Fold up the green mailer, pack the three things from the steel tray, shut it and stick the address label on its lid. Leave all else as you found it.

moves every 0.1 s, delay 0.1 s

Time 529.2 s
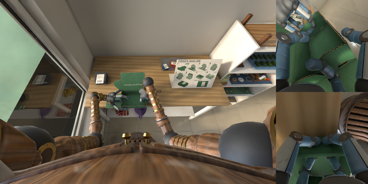C562 R518735356500600498427499432013t500481672i517497672m499514670r486501671e548673258 L471734352594534499499500400184t500581679i560500678m500378671r526500613e433673260 E499562

Rr510494494 Lm500503502
R502499500i485506490m503493497 Lm500504502
Rm503494497 Lm500506503
Rt500509495r510493494 Lm500507503
R501500499 Lm500507503
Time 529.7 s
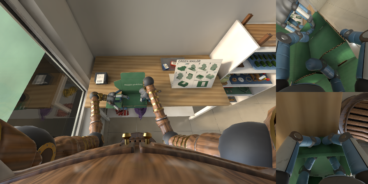C562 R518735357500600497427498431013t500482672i517497672m499514670r486501671e548673259 L471734352594534498498500400177t500577678i560500678m500381673r526500613e433673260 E499562

Ri484507490 Lm500504502
R501501499 Lm499500501
R501503499i484507489m503494497r510492494 Lm499496499
R501504499r510491494 Lm499493497
R501506499i484508489 Lm500492496
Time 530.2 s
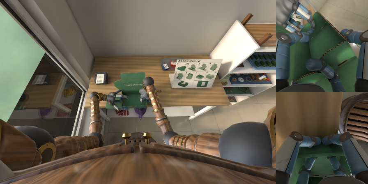C562 R518736357500600497427498431012t500482672i517498672m499514670r486502670e548673259 L471734352594534499499500400175t500577678i560500678m499383674r526500613e433673260 E499562

R501508499 Lm501493496
R501509499r509490495 Lm501499499
R501511499t500506496i485502491m501489493r513498492 Lm500504501
R501513499 Lm500505502
R500514499
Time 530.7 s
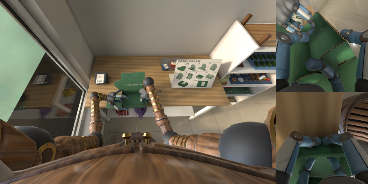C562 R519737357500600498427498431011t500483671i516497671m499514670r487502670e548673259 L471734353594534499498500400181t500577678i560500678m500377671r526500613e433673261 E499562

R500513499499500500500t500505498i488504493r512497493 Lm500502501
R500513499
R500514499
R500513499
R500513498
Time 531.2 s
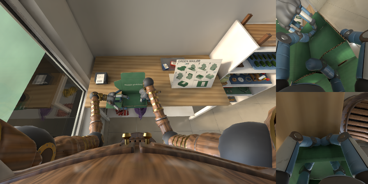C562 R519740358500600497427498432010t500483670i513494669m498513669r487503669e547673260 L471734353594534499498500400177t500577678i560500678m500381673r526500613e433673261 E499562

R500512498
hold
hold
Lt500498501m500505504
hold
Lt500498501
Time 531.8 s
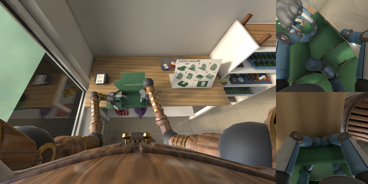C562 R519741358500600497427498432010t500483670i512494668m498513669r487503669e547673260 L471734353594534499498500400176t500577678i560500678m500381673r526500613e433673261 E499562

Lt500497500m501505503
Lt500496500m501505503
Lt500495500m501505503
Lt500494500m500506504
Lt500494500m500507504
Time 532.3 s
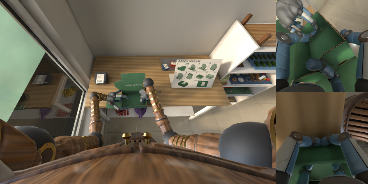C562 R519741358500600497427498432010t500483670i512494668m498513669r487503669e547673260 L471734353594534499499500400172t500575679i560500678m500383676r526500613e433673261 E499562

Lm500509504
hold
hold
Lt500495500m500500499
Lt500492499m499498498
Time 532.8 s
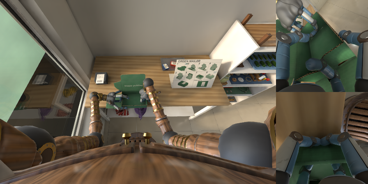C562 R519741358500600497427498432011t500483670i512494668m498513669r487503669e547673260 L470734353594534499499500400166t500573679i560500678m500388678r526500613e433673261 E499562

Lt500489499m499497497
Lt500488499
Lm499501500
Lt500493499m500504503
Lt500496499
Lt500499500m501505504
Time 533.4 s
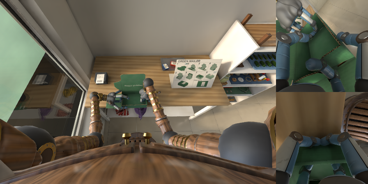C562 R519741358500600497427498432011t500483670i512494668m498513669r487503669e547673260 L471734353594534498498500400162t500567679i560500678m499385676r526500613e433673261 E499562

Lt500501500m502505503
Lt500502500m502506504
Lm502508504
hold
hold
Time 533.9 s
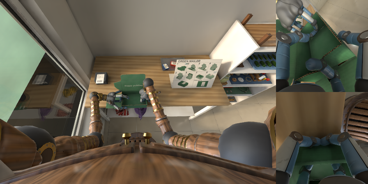C562 R519741357500600497427498432011t500483670i512494668m498513669r487503669e548673259 L470734353594534499499500400166t500571679i560500678m501386678r526500613e433673261 E499562

R500508498t500504498i492504496m501491495r510497494
R500507498t500502499i497502498m501496498r504499498
Rt500499500i501500500m500501500r499500500
R500506498t500499500
Rt500498500i502500500m500501500r499500500
Rt500498500i502500500m500502500r498500500
Rt500495501i506501501m500505501r494500501
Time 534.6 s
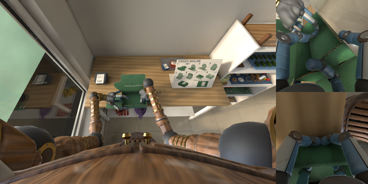C562 R519742357500600497427498432015t500481671i514493669m498515670r485504670e548673259 L470734353594534499499500400165t500572679i560500678m501388679r526500613e433673260 E499562

Rt500481506i521504507m501518506r480498506
R500499499t500475507i529505509m501522507r476497507
R501498500t500480506i523505508m501519506r480497506
R501498500t500493503i511503504m501512504r484498505
R501498499r487498504
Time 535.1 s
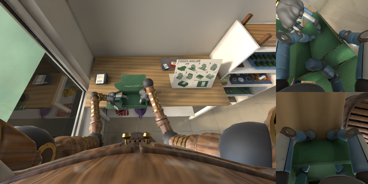C562 R518742357500600497427498431059t500457677i540498677m499536676r466501675e548673259 L471734352594534499499500400164t500573679i560500678m501389679r526500613e433673260 E499562

Rm501504501r488499504
R501499499r490499503
R500499499r491499503
R500499499i500501500r493499503
hold
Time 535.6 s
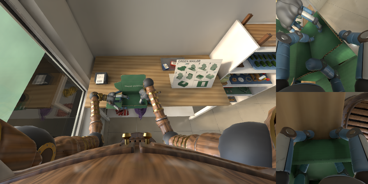C562 R519741357500600497427498431066t500457679i542499678m500542678r456500679e548673259 L471734352594534499499500400164t500573679i560500678m501389679r526500613e433673260 E499562

R501499500r496500502
Rr497500501
R500499499r499500501
R500499499
Rr501500500
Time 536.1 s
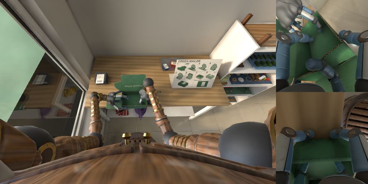C562 R519740357500600497427498431066t500457679i542500678m500542678r453500681e548673259 L471734352594534499499500400164t500573679i560500678m502389679r526500613e433673260 E499562

R501499499r502500499
Rr502500499
Rr503500498
hold
R501497499r502500499
R501482499501499500500r502500499
R500466499502498500500
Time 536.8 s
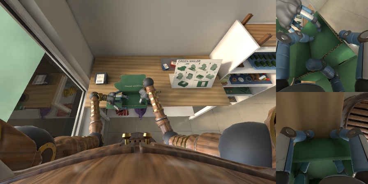C562 R519738357500600497427498431066t500457679i542500678m500542678r457500679e548673259 L471734352594534499499500400164t500573679i560500678m502389679r526500613e433673260 E499562

R500460498502498500500r501500500
R503462498501498500500
R515472498501498500500
R525485499
R520498499
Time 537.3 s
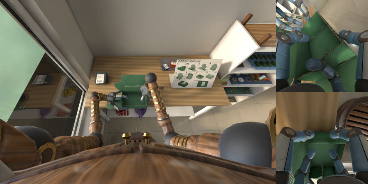C562 R523720356500600501430501429066t500457679i542500678m500542678r458500679e549673258 L471734352594534499499500400164t500573679i560500678m502390679r526500613e434673260 E499562

R508507499
R501510499
R499509499
R500510499m499501501r499501501
R501513499r498502502
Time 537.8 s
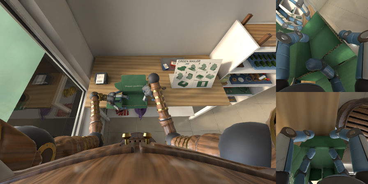C562 R525722357499600500430500428064t500457679i542500678m502541677r460498677e551673258 L471734353594534499498500400164t500573679i560500678m502389679r526500613e433673260 E499562

R502513499m497503503r497503502
Rm496503503r496503503
Rm495504504r495504503
Rm494504504r494504503
R503510498m493505504r493505504
